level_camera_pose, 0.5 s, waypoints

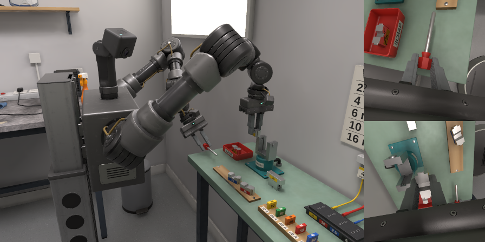R 255 349 890, 0 100 0, -92 0 -38, 20. L 96 476 1038, 52 75 -40, -85 39 -36, 22. Base. Camera 1363, 0 33 94, 100 1 0
R564587473500600500408500462020 L524619509552575460415539464022 B500500500

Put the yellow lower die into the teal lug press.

R576590475500600500408500461000 L524619509552575460415539464000
